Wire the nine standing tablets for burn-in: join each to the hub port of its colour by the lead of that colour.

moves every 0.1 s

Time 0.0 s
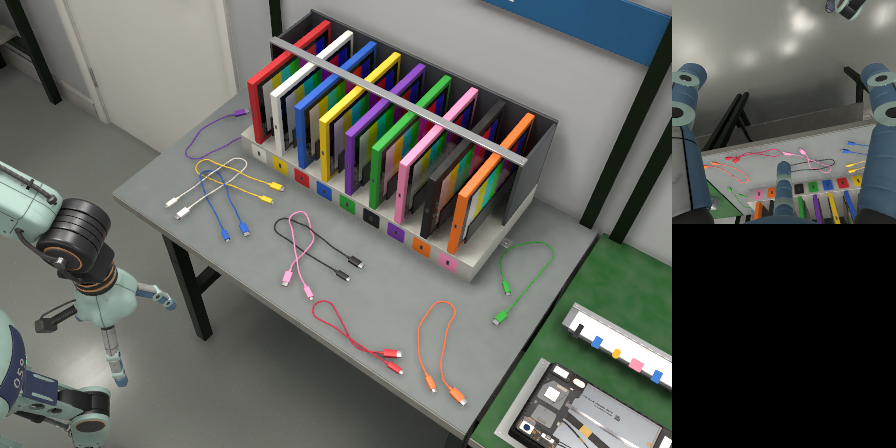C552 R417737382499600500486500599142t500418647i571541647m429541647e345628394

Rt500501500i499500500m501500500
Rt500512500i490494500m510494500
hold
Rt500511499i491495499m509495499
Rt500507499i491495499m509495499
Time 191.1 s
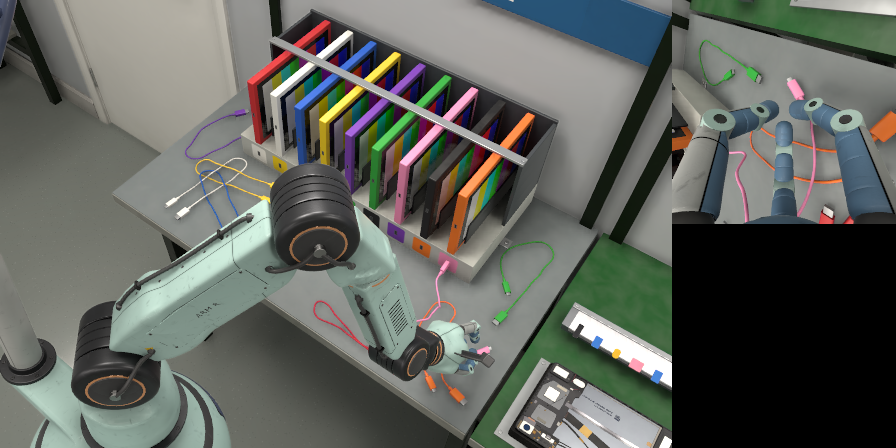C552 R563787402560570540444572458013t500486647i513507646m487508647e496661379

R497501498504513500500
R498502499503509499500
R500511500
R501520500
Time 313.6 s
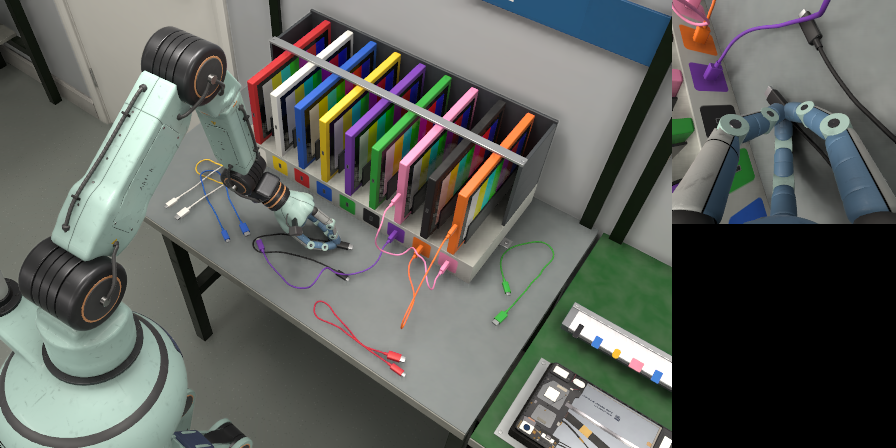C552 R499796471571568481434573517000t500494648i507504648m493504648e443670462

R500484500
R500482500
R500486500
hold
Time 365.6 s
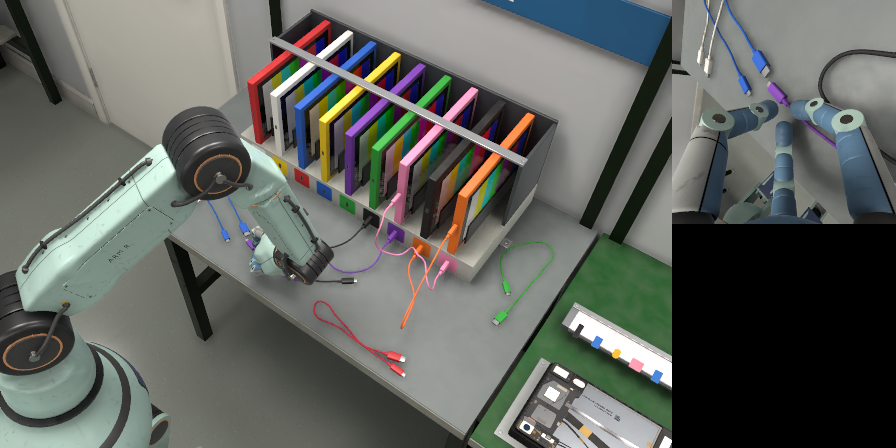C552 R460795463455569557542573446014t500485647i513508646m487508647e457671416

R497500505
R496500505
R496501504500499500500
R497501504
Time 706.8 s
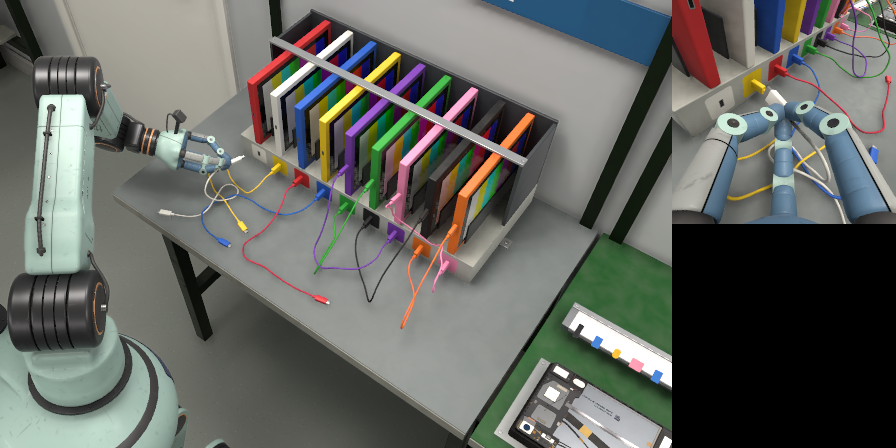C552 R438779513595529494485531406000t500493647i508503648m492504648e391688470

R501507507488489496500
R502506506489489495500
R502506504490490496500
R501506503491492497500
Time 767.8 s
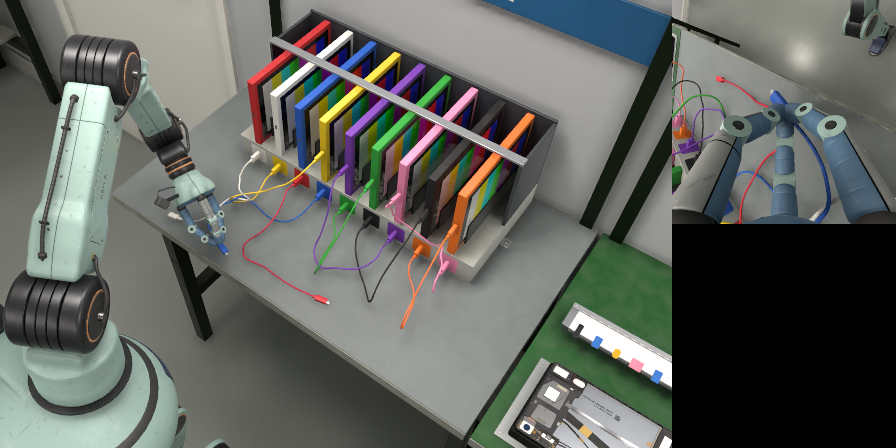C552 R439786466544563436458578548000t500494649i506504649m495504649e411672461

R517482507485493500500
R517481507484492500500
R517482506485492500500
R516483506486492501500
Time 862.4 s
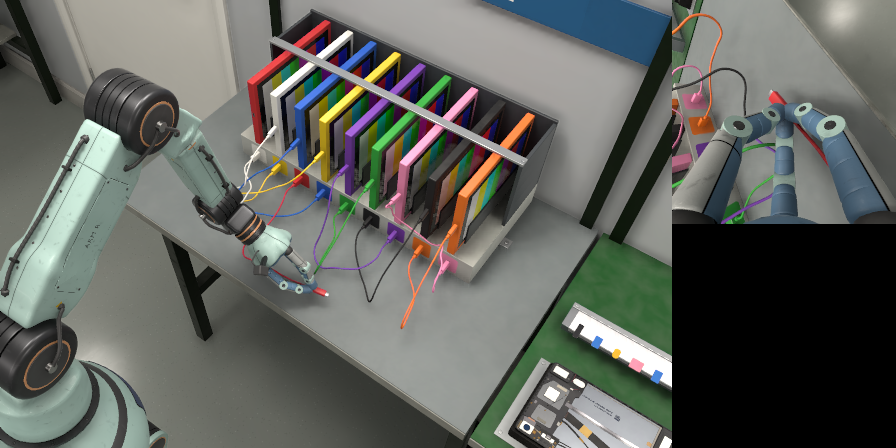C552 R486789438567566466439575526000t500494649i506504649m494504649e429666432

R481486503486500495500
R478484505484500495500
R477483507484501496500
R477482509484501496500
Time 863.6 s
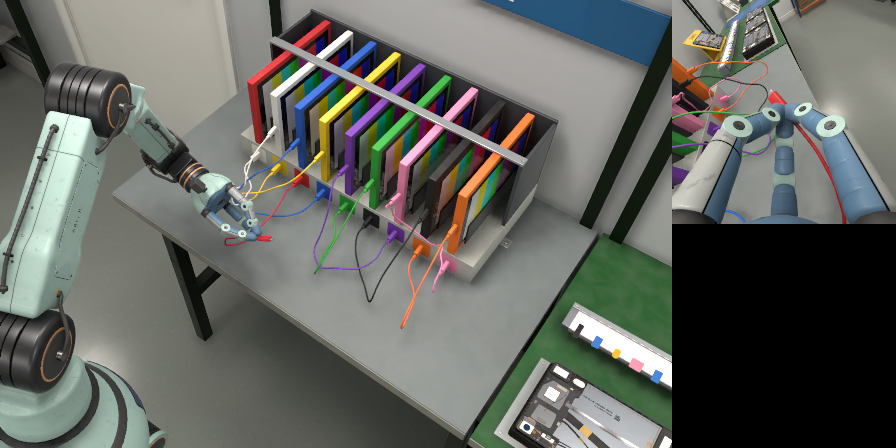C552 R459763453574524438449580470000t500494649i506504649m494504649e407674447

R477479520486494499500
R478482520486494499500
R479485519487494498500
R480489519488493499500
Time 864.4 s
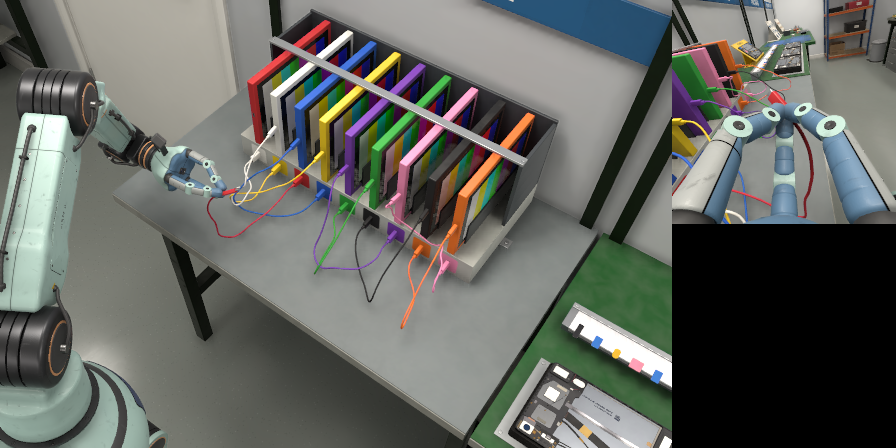C552 R442752470586501449460563434000t500494649i506504649m494504649e393680452

R486502519490492500500
R487503519490491501500
R489502520490490501500
R490503521490490500500
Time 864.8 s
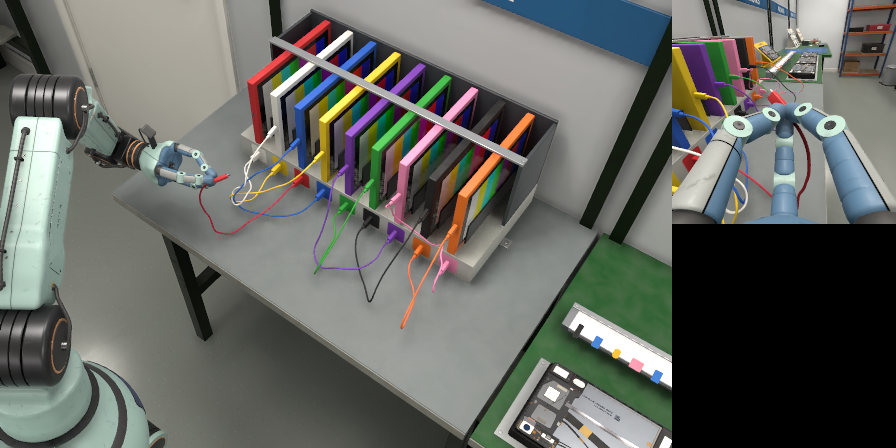C552 R437753479592495461469551420000t500494649i506504649m494504649e387685454

R491503521490489500500
R493503521490489501500
R494502521490489501500
R495503521491489500500
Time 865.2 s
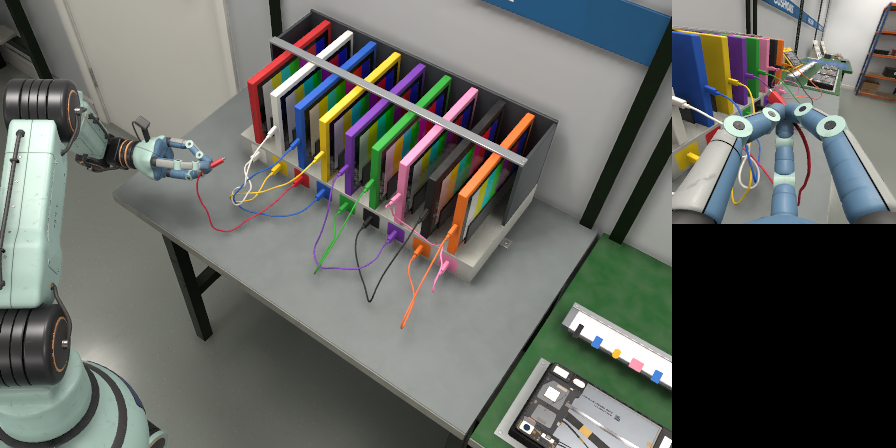C552 R434754488597491477482538409000t500494649i506504649m494504649e383688456

R496503521491488500500
R498503521491488500500
R499503521491488500500
R501504522490487501500
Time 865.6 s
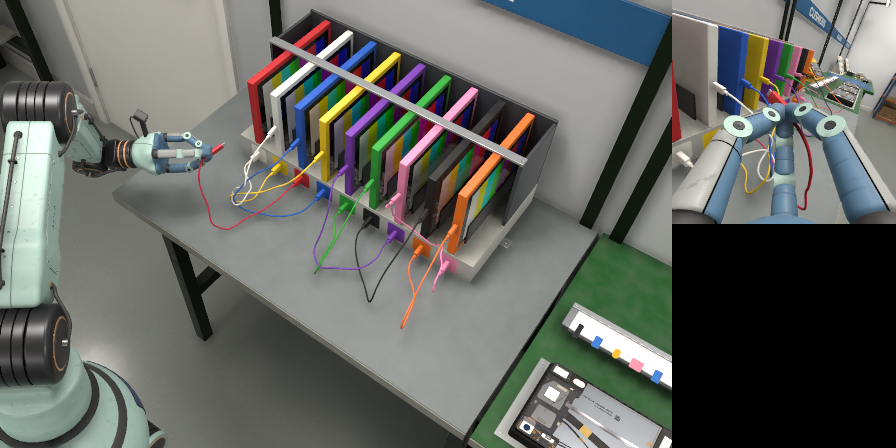C552 R433755498599489495498526403000t500494649i506504649m494504649e382689456

R502504522489487503500
R503504519490489503500
R504504515492491503500
R504504513493492503500t500513493i486491491m514491491
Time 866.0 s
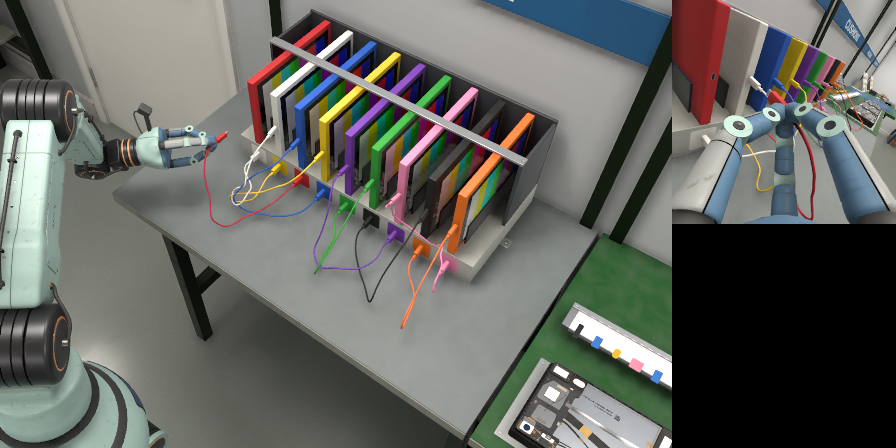C552 R434757507599493513514511402000t500494649i506504649m494504649e383687455

R504504514494493502500t500514493i485491491m515491491
R508506518494493502500t500514492i484490490m515490490
R513507523494494502500
R517508525496496501500
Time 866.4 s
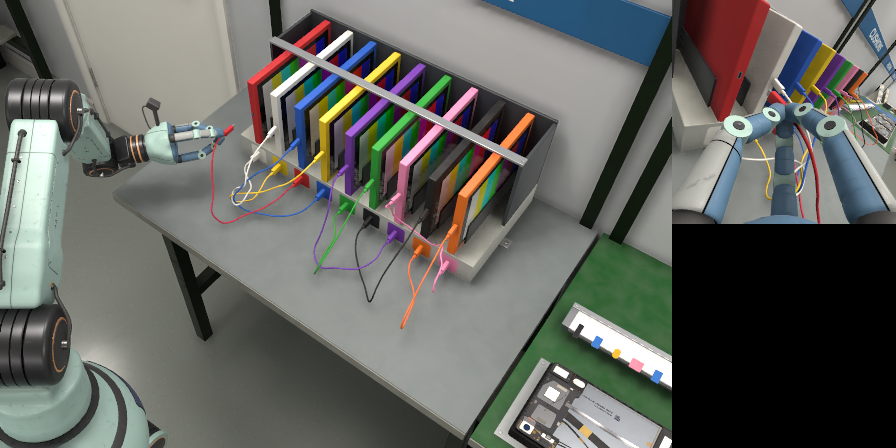C552 R437760515597498523523503403000t500494649i506504649m494504649e385688456

R517509524
R513508516
R508505510
R504502505
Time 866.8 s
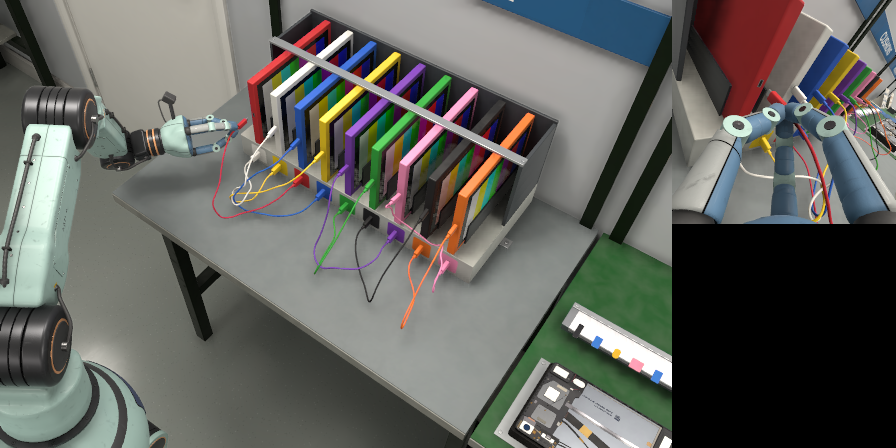C552 R443763523597498524524502403000t500494649i506504649m494504649e389693458

R501501501
hold
hold
hold
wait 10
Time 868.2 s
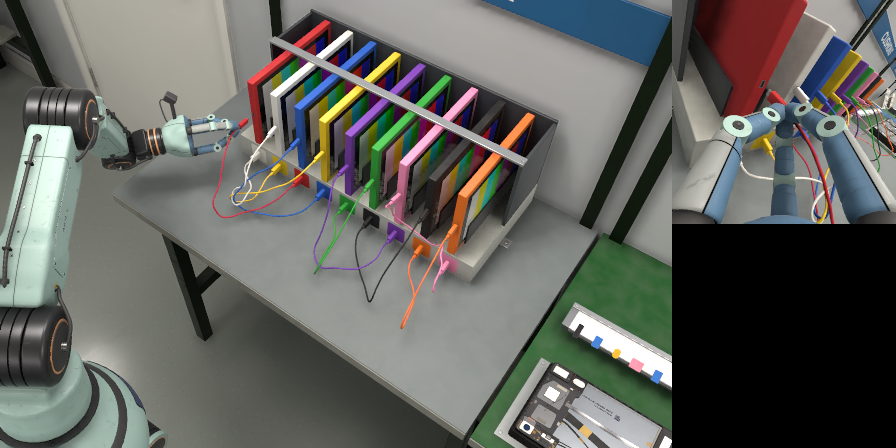C552 R443763523597498525525502403000t500494649i506504649m494504649e389694458

hold
hold
hold
hold
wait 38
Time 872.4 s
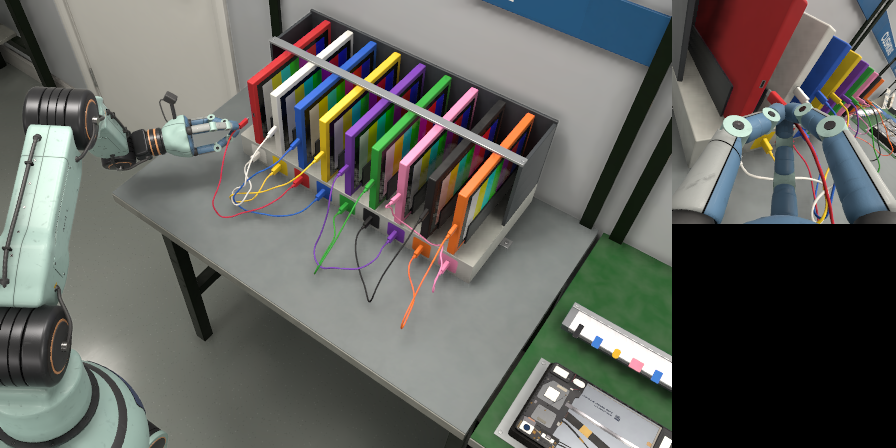C552 R443763523597498525525502403000t500494649i506504649m494504649e389694458

hold
hold
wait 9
R501499503500502500500
R501499505500505500500
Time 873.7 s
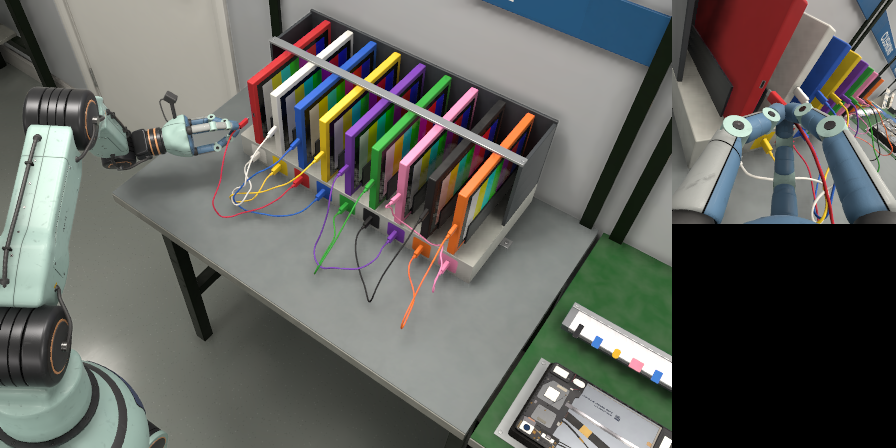C552 R443763524597498523523502403000t500494649i506504649m494504649e389694458

R501500506500506500500
R502500505
R503500504
R503500503
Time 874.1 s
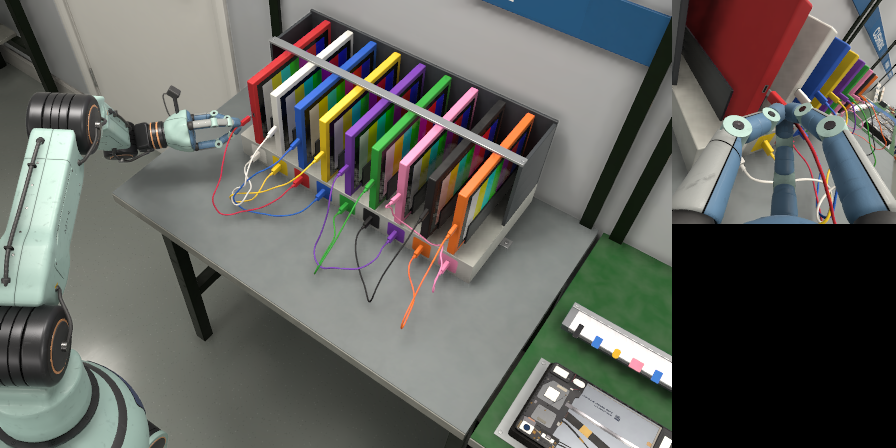C552 R444763526598498518518501402000t500494649i506504649m494504649e389698459

R502500503
hold
R501499502
hold
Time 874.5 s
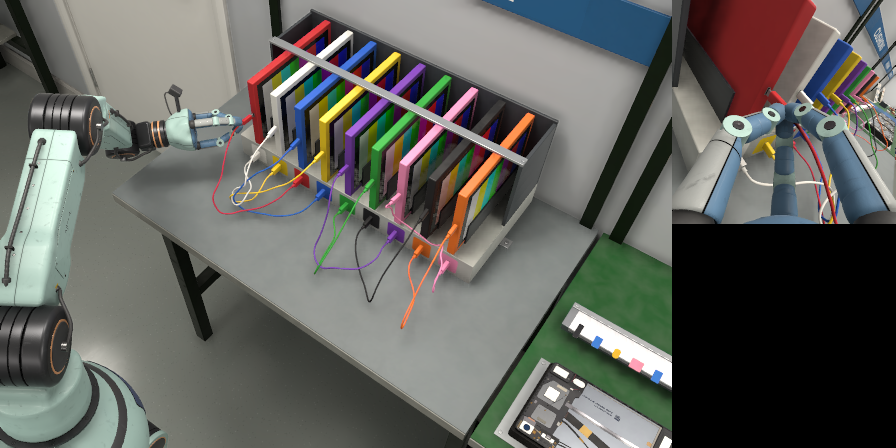C552 R445763527598498518518502402000t500494649i506504649m494504649e389698459

R501500501
R502501501t500513493i486491491m514491491
R503501501t500514493i485491490m515491490
R502501501i484490490
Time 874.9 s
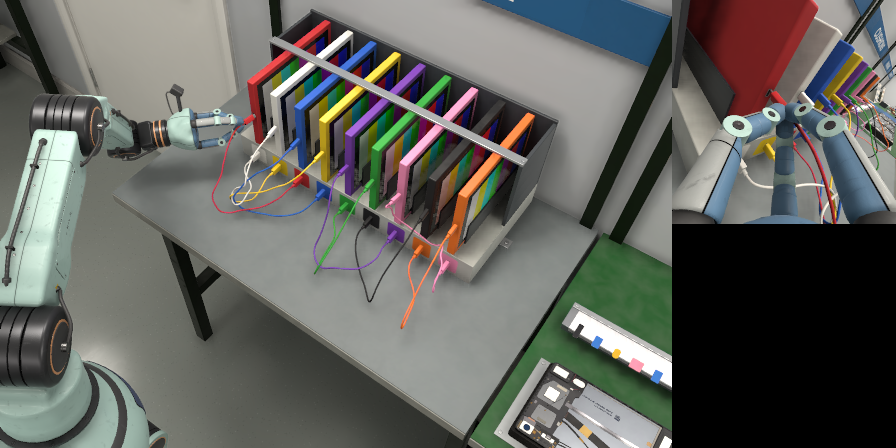C552 R446763527598498518518501402000t500495649i506504649m494504649e389699459

R502500502t500512494i487491492m513491492
R502500503t500511495i489492493m511492493
R503500504499500501500i489492493
R504500505
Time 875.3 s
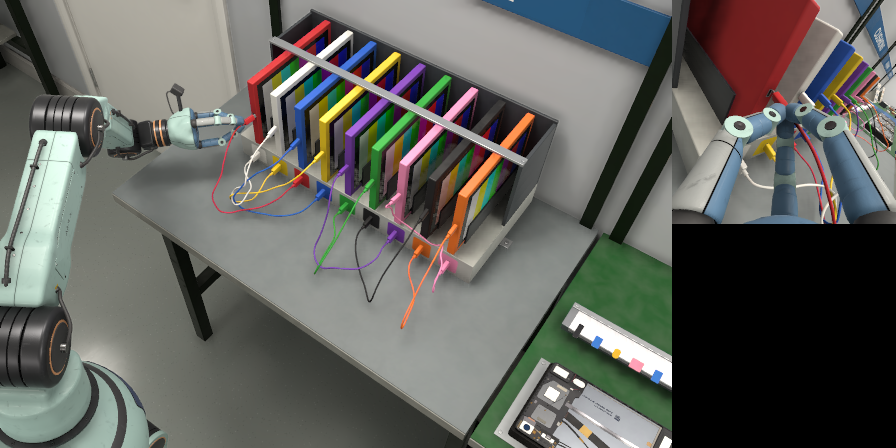C552 R446763528598499518518501402000t500495649i506505649m494505649e389699459

R505500505
R506500506499499501500
R507500506
R501501501500500500500
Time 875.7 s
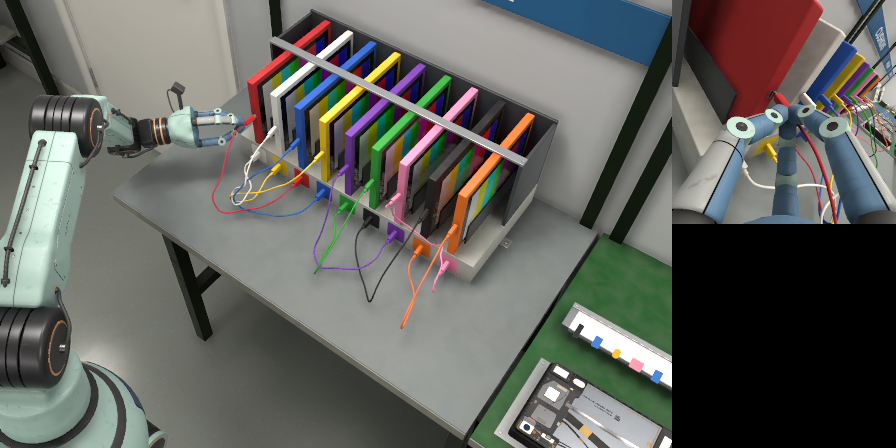C552 R446763528598500518518500402000t500497648i505508649m494508649e390699459

R501501500
hold
hold
hold
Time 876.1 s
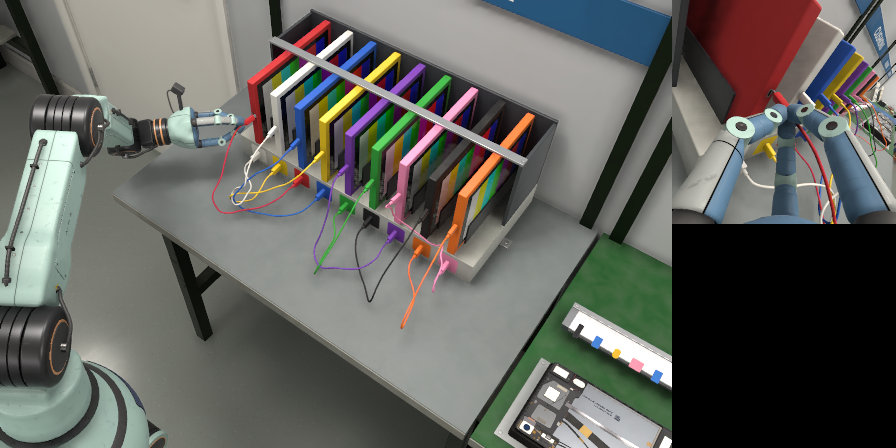C552 R446763528599499517517500401000t500496648i506506649m494506649e389699459

hold
R502500502
hold
hold
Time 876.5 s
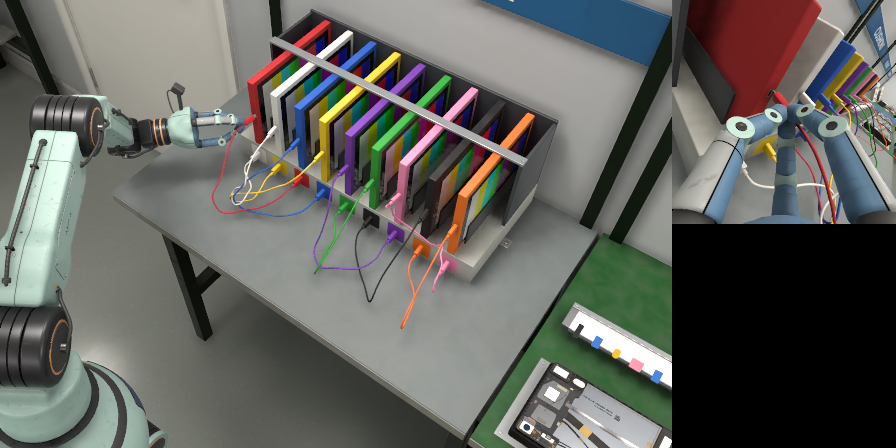C552 R446763528598499517517500402000t500496648i506506649m494507649e389699459

hold
hold
hold
hold
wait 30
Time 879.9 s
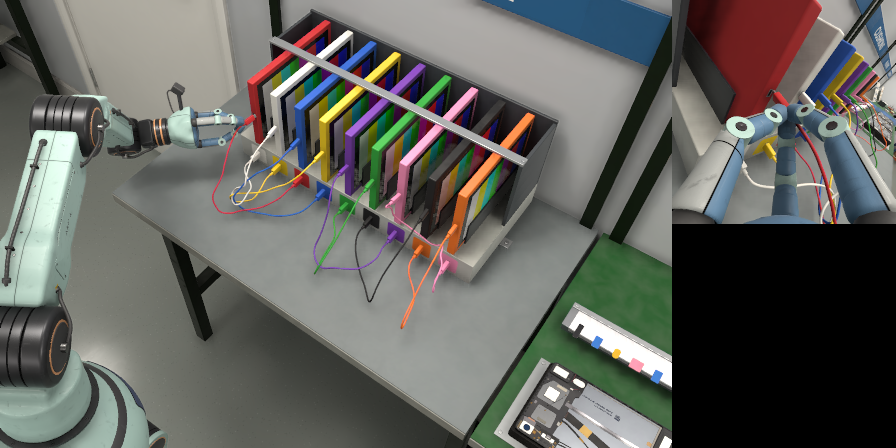C552 R446763528599499517517500401000t500496648i506506649m494507649e389699459

hold
hold
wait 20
R501500500499499501500
R500500498500499501500
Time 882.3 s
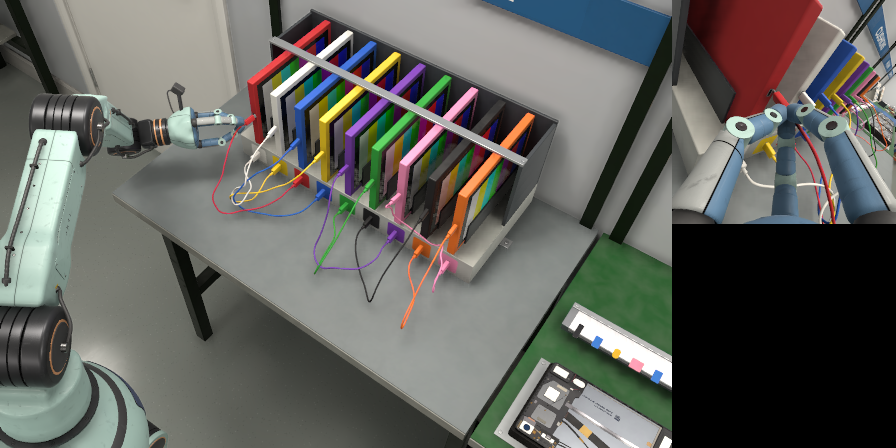C552 R446763527598500518518500402000t500496649i506506649m494506649e389698459

R498498496503498504500
R497497496506497508500i488491493m512491493
R496497496508497511500t500511494i487490492m513490492
R497497497509497512500t500509495i489492494m510492494
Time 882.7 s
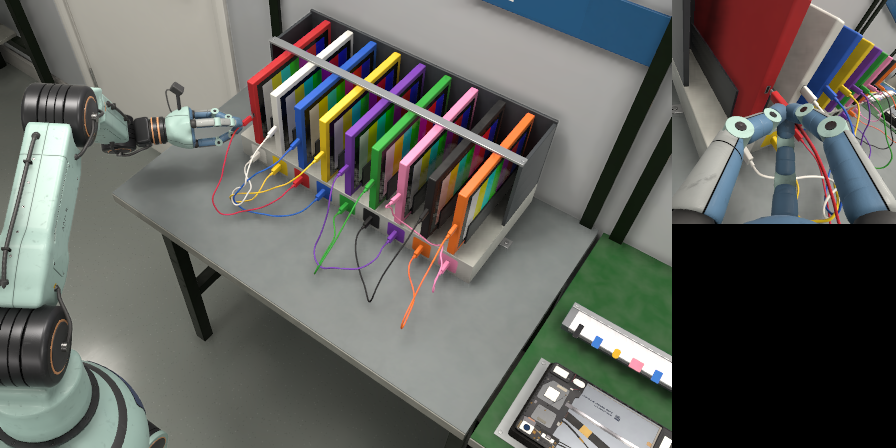C552 R444763526597510522521512403000t500495649i506505649m494505649e390691457

R498497498509497512500t500510495i488491493m512491493
R500497498508498510500t500511494i487491492m513491492
R501498499505499506500t500512493i486490491m514490491
R500499500502499503500t500513493i485490490m515490490
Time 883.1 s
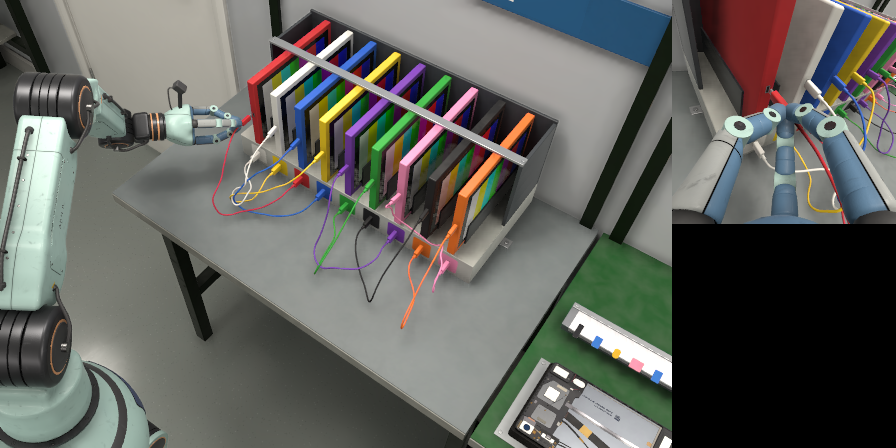C552 R444762525594519526522524405000t500495649i506505649m494505649e391683454

Rt500514493i484489490m516489490
hold
hold
Rt500514492i484489489
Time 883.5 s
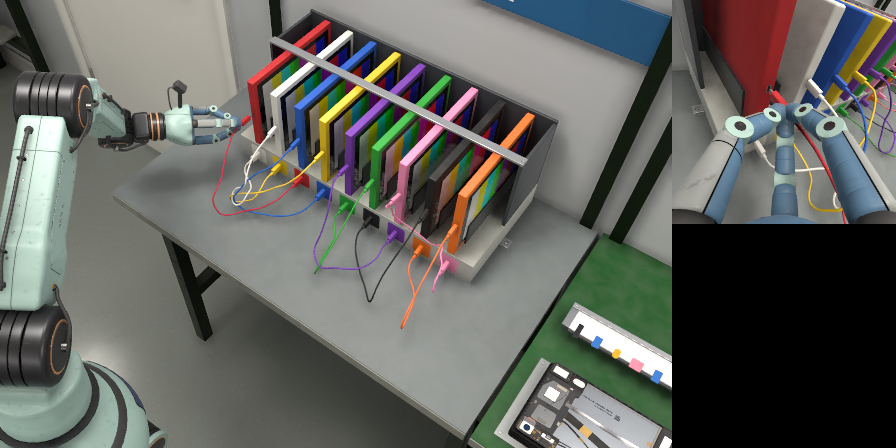C552 R444762525594520527522524405000t500495649i506505649m495505649e391682453

hold
hold
R500500500501501500500t500511494i487491492m512491492
R501499501504502504500t500509496i490493494m509493494
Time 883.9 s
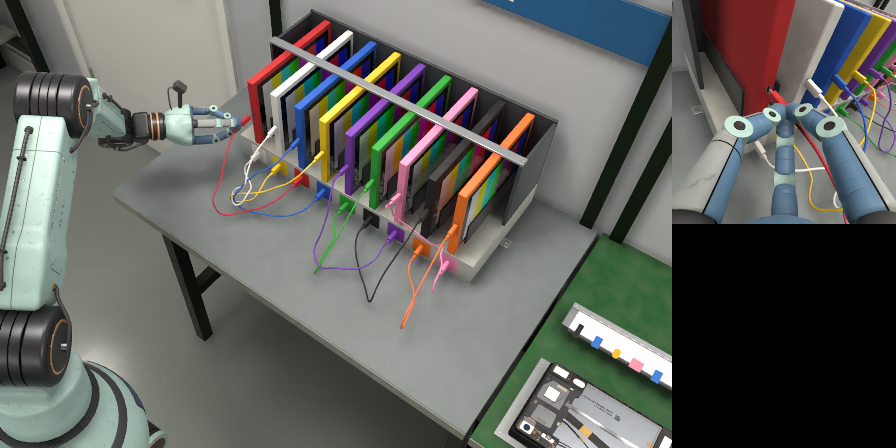C552 R444762525594520526521525405000t500495649i506505649m494505649e391683454

R501499502506502507500
R501498501504502505500t500510495i489492493m511492493
R501499501t500512494i488492492m512492492
R501500502i487491492m513491492
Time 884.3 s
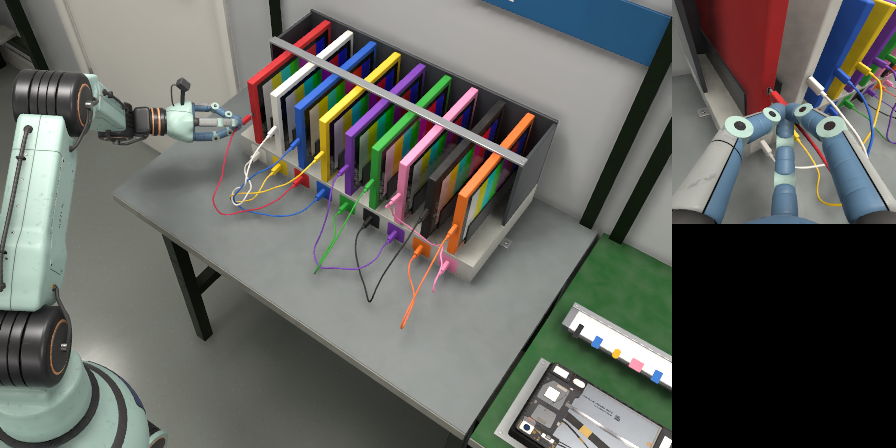C552 R445761526594525525517531406000t500495649i506505649m494505649e391681453

R502500502t500513493i486490491m514490491
Rt500514492i485490490m515490490
R501500501t500515492i484490489m516489489
R501501501
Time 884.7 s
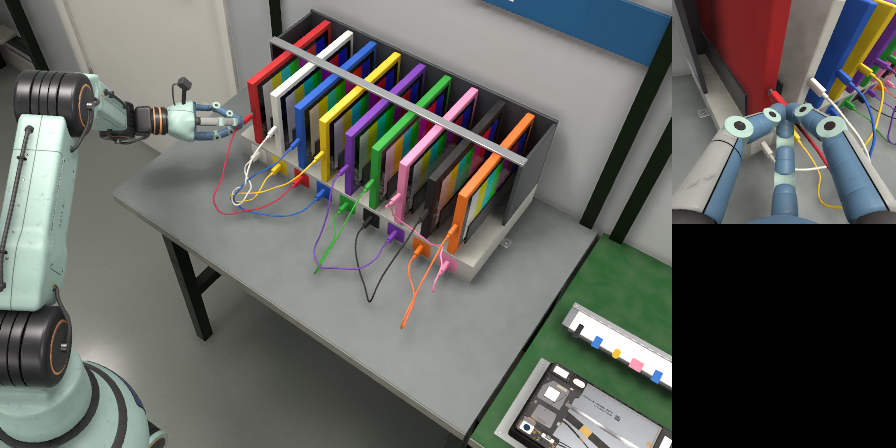C552 R445761527594525525517531406000t500495649i505505649m494505649e391681453

R501502501t500511494i488491492m512491492
R502501501t500509495i490493494m509493494
R502501501
hold
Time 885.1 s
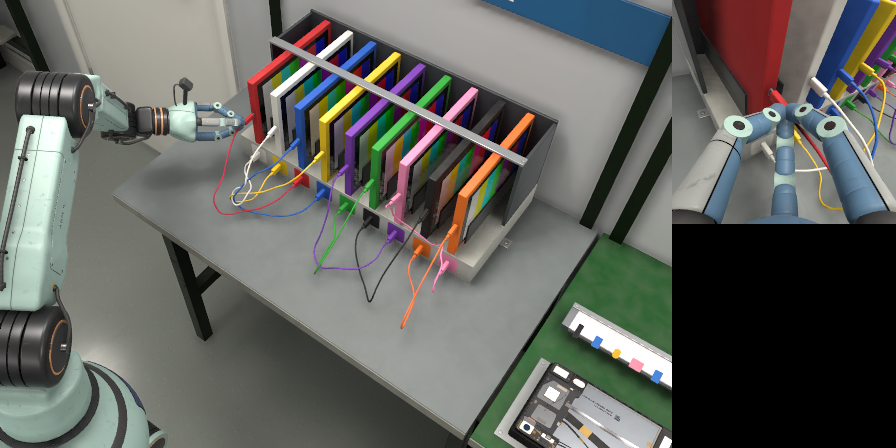C552 R446762527594525525517531406000t500495649i505505649m494505649e392682453

R501500501
R502499502
Rt500510495i489492493m511492493
R500500500t500511495m512491493
